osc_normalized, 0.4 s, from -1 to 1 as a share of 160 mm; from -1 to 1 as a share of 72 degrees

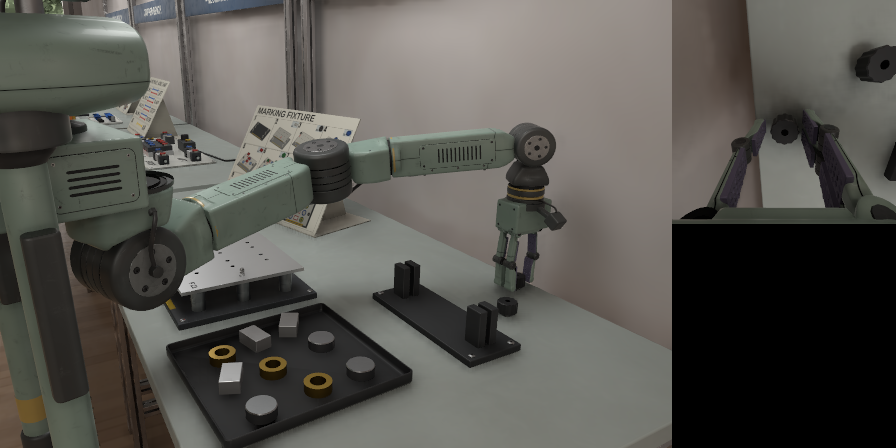R 877 -160 886, 0 0 -100, -98 18 0, 46. Base. Camera 9 -705 1305, 59 74 -31, 78 -63 0

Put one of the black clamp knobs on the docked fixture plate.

[0.001, 0.000, -0.004, 0.000, 0.000, 0.000, 0.67, 0.000, 0.000, 0.000]
